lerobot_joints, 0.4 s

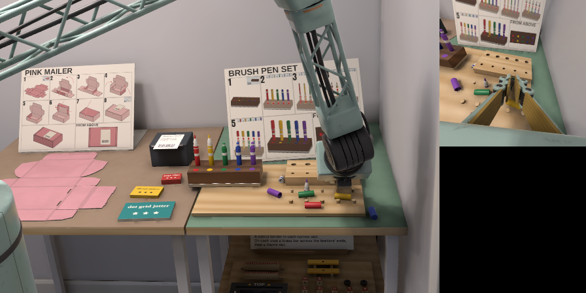R joints 63 68 96 -78 -49 18, 659 -689 839, 81 4 -59, 5 -100 0, 10. Torso joints 252. Base. Camera -761 -641 1519, 91 16 -38, 14 -99 -9
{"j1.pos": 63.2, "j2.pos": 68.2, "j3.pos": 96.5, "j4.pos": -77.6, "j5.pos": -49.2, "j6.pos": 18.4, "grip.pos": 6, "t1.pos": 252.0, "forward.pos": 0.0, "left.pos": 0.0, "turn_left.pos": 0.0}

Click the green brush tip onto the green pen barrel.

{"j1.pos": 65.1, "j2.pos": 66.6, "j3.pos": 102.4, "j4.pos": -90.2, "j5.pos": -53.3, "j6.pos": 13.4, "grip.pos": 5, "t1.pos": 252.0, "forward.pos": -0.1, "left.pos": 0.0, "turn_left.pos": 0.0}
